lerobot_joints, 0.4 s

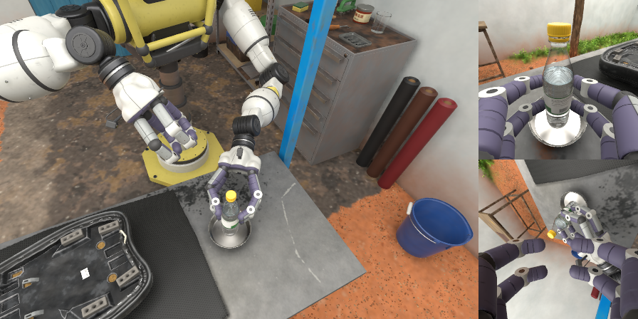R joints 92 69 -73 127 -109 67 86, 738 -362 340, 68 25 -69, -70 48 -52, 44, tips 29 -35 211, 29 35 211, -29 34 210, -29 -34 211. L joints 57 3 -67 78 -154 31 -64, 875 -319 116, 59 -75 -31, -79 -62 0, 49, tips 29 37 234, 29 -38 234, -29 -38 234, -29 38 234. Torso joints 406. Camera 1187 -604 868, -47 47 -75, 67 74 4
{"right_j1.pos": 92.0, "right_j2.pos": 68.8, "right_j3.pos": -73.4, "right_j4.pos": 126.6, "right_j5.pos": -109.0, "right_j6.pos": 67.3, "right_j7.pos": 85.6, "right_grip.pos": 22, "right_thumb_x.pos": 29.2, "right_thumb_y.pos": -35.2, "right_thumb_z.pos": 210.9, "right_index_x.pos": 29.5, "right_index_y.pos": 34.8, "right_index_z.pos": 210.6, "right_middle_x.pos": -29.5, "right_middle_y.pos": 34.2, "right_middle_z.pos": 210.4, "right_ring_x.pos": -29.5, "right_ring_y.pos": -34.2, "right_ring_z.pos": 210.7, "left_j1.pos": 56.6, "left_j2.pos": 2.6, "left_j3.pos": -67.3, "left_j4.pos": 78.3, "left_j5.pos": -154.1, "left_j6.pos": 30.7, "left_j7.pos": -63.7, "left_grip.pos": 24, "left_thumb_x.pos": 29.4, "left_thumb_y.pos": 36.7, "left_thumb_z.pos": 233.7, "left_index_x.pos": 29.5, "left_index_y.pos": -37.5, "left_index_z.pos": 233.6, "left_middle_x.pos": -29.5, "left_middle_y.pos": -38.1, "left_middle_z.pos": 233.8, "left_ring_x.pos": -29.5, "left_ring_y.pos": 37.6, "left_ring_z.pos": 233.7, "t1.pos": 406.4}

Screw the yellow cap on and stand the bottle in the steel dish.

{"right_j1.pos": 92.0, "right_j2.pos": 68.8, "right_j3.pos": -73.4, "right_j4.pos": 126.6, "right_j5.pos": -109.0, "right_j6.pos": 67.3, "right_j7.pos": 85.7, "right_grip.pos": 22, "right_thumb_x.pos": 29.3, "right_thumb_y.pos": -35.2, "right_thumb_z.pos": 210.9, "right_index_x.pos": 29.5, "right_index_y.pos": 34.5, "right_index_z.pos": 210.9, "right_middle_x.pos": -29.5, "right_middle_y.pos": 33.6, "right_middle_z.pos": 210.5, "right_ring_x.pos": -29.5, "right_ring_y.pos": -34.5, "right_ring_z.pos": 210.8, "left_j1.pos": 55.9, "left_j2.pos": 2.6, "left_j3.pos": -67.4, "left_j4.pos": 77.9, "left_j5.pos": -154.7, "left_j6.pos": 30.1, "left_j7.pos": -63.8, "left_grip.pos": 17, "left_thumb_x.pos": 29.5, "left_thumb_y.pos": 25.9, "left_thumb_z.pos": 230.6, "left_index_x.pos": 29.5, "left_index_y.pos": -22.2, "left_index_z.pos": 229.0, "left_middle_x.pos": -29.5, "left_middle_y.pos": -20.6, "left_middle_z.pos": 228.4, "left_ring_x.pos": -29.5, "left_ring_y.pos": 20.2, "left_ring_z.pos": 228.8, "t1.pos": 406.5}
